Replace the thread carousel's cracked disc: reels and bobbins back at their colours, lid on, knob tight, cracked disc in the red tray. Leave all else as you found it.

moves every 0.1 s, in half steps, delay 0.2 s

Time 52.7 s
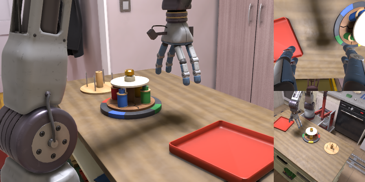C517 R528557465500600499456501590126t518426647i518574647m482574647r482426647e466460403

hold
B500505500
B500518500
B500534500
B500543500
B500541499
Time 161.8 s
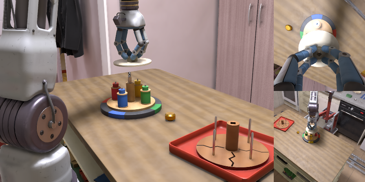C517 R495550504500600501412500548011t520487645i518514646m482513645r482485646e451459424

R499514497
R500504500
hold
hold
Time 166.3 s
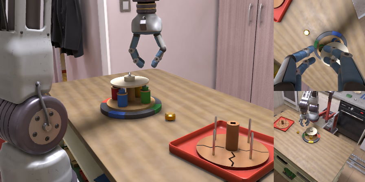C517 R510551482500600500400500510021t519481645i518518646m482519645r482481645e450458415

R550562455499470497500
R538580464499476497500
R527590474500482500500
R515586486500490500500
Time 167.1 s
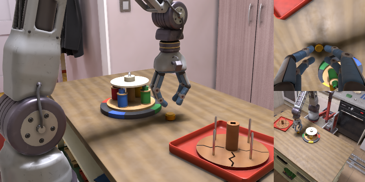C517 R524579468500600500402500479026t519479646i518521647m482521646r482479646e462461421

R500504500
hold
hold
R499506502
R499514502
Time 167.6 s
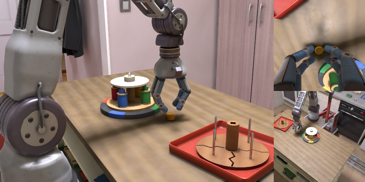C517 R524582468500600500402500479026t519479646i518521647m482521646r482479646e464461422

R501526503
R500534500t500501500i500498500m500499500r500501500
R500530500t500504500i500495500m500496500r500504500
R500520500t500504500i500495500
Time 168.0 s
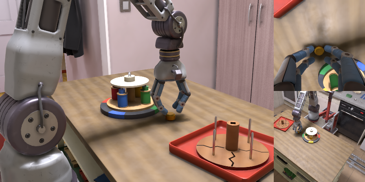C517 R524585469500600500402500479026t519479646i518521647m482521646r482479646e466462424

Rt500504500i500495500m500496500r500504500
R500502500t500504500i500495500m500496500r500504500
Rt500504500i500495500m500496500r500504500
Rt500504500i500495500m500496500r500504500
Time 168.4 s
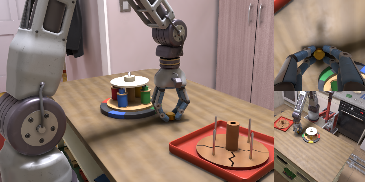C517 R523590468500600500402500479017t519483646i518516647m482518646r482482646e468463426

R500500500t500504500i500499500m500496500r500499500
Rt499500500m500496500r500499500
Rt500499500m500495500
Rt500503499i500493498m500497499r500506499
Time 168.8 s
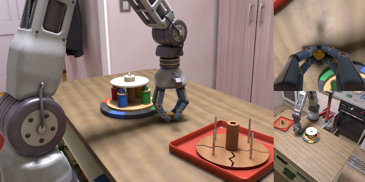C517 R523590468500600500402500479010t519487647i518513647m482513646r482485647e468463426

Rt500508497i500488495m500493496r500512496
Rt500509497m500492496r500512496
R500498500
R500488500t500505498m500492497r500510496
